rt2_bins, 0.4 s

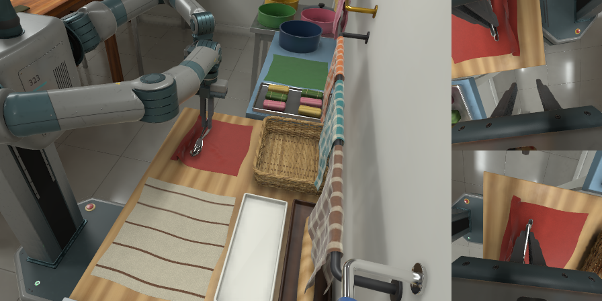R 496 251 862, 0 -9 -100, 100 4 0, 10. L 433 418 890, 0 -1 -100, -100 1 0, 51. Base. Camera 779 -694 1616, -16 73 -67, 97 24 3

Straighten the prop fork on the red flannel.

0 130 130 125 127 128 118 255 128 128 128 128 128 128 154 128 128 128
